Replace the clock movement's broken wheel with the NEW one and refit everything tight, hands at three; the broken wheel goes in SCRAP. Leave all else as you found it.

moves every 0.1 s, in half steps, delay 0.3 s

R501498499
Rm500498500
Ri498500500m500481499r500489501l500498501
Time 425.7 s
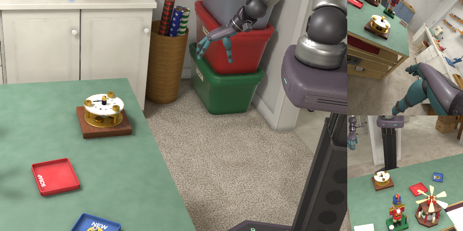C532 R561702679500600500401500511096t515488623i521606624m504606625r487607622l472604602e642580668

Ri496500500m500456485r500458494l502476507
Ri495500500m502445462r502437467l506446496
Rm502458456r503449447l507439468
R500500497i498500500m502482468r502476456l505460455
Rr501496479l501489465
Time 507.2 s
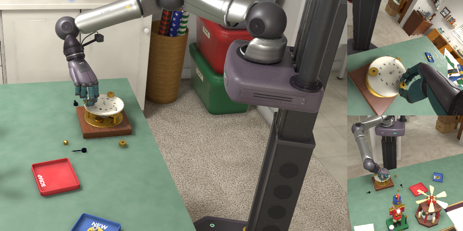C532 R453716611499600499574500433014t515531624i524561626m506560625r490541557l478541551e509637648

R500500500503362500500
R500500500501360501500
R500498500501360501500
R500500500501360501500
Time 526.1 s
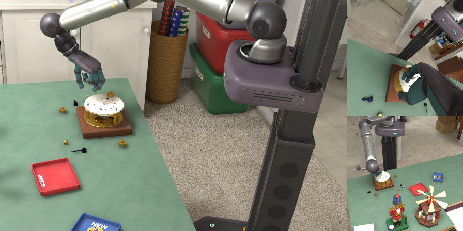C532 R453711627499600500599501484030t515524624i523569625m506570626r490541566l479539559e505625641

R541488500499616501500e614502615
R537492499499616501500e622510606
R534492499499616501500e623500591
R531494499497614500500e620488574
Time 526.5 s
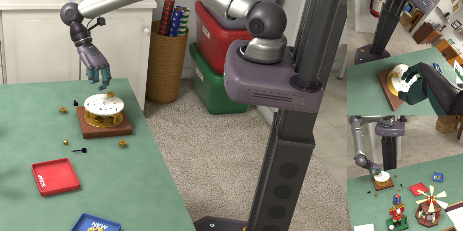C532 R461708628500600501561500421030t515524624i523569625m506570626r490541566l479539559e523621664

R528496499499614501500e615476559
R525500499499614501500e597460539
R523504496499614501500
R518506498499610501500
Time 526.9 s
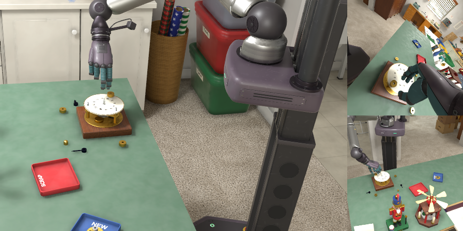C532 R466707628500600501506501400030t515524624i523569625m506570626r490541566l479539559e539620675

R514510497499602501500
R510508498499580501500
R504502498500548503500
R503498500
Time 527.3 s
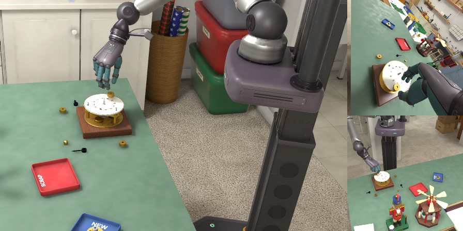C532 R470708628501600500443501418030t515524624i523569625m506570626r490541566l479539559e552610680

hold
R503500500500500500500
hold
hold
